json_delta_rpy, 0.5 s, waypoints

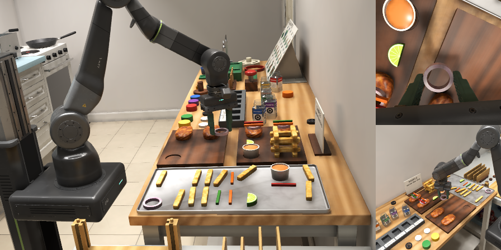R 509 154 81, 0 -1 -100, -87 -50 0, 49. Base. Camera 698 -1141 580, -21 92 -34, 98 19 -9

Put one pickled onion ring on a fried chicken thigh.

{"arm": {"position": {"x": -45.7, "y": 99.1, "z": -14.0}, "rotation": {"roll": 0.0, "pitch": 0.4, "yaw": 0.0}}, "base": {"forward": -0.5, "left": -0.2, "turn_left": 0.0}}
